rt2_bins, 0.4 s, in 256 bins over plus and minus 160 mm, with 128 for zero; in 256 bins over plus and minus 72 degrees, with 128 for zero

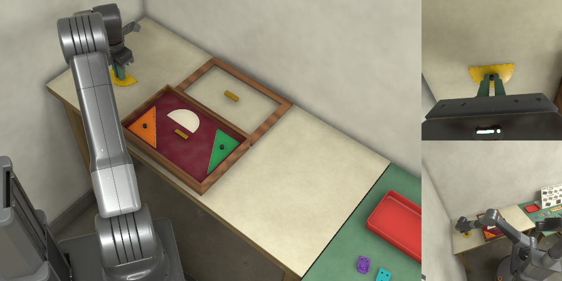R 116 650 17, 0 -1 -100, 57 -82 1, 10. Base. Camera 109 -518 1148, 16 59 -79, 97 -25 0

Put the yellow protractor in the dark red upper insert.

0 135 119 146 128 129 144 254 128 128 128
